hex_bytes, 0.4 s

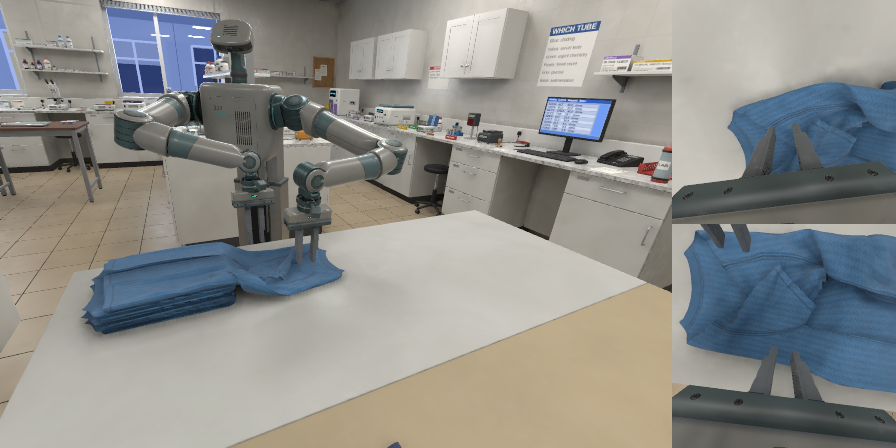R -249 475 988, 4 99 -9, -90 0 -43, 26. L -73 479 873, -4 100 8, -91 -1 -43, 32. Base. Camera 555, 1 38 92, 100 -4 0

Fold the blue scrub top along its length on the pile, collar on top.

75B81E9878047A4800DCA8197429B18108967FFCC8800800800
